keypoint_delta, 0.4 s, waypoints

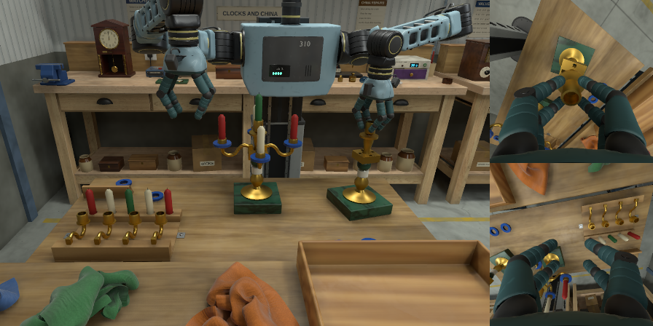R -121 207 727, 0 100 0, -99 0 14, 38, tips 18 -27 131, 19 27 131, -19 27 131, -19 -26 131. L 361 307 938, 0 100 1, 56 0 -83, 17, tips 18 17 131, 19 -16 131, -19 -17 131, -19 17 131. Base. Camera 574, 0 42 91, 100 -1 0

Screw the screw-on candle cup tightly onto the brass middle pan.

R500500500500500500500500500t500500500i500501500m500500500r500500500 L500500500503500531495500468t500493500i500505500m500505500r500495500 B500500500
